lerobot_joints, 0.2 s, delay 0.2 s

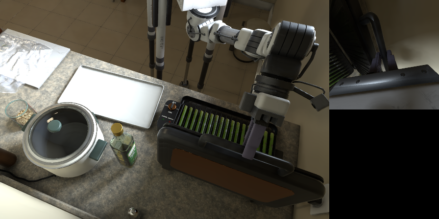R joints -21 114 54 56 95 83 83, 905 -162 1323, 64 -41 -65, 53 -37 76, 18. Torso joints 576. Base. Camera 1008 -378 1756, -47 14 -87, 24 97 3
{"j1.pos": -21.2, "j2.pos": 114.3, "j3.pos": 54.0, "j4.pos": 56.1, "j5.pos": 95.3, "j6.pos": 83.4, "j7.pos": 82.9, "grip.pos": 16, "t1.pos": 575.9, "forward.pos": 0.0, "left.pos": 0.0, "turn_left.pos": 0.0}

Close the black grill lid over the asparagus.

{"j1.pos": -37.6, "j2.pos": 109.0, "j3.pos": 45.6, "j4.pos": 80.9, "j5.pos": 90.0, "j6.pos": 90.8, "j7.pos": 73.6, "grip.pos": 15, "t1.pos": 575.0, "forward.pos": -0.3, "left.pos": -0.1, "turn_left.pos": 0.0}
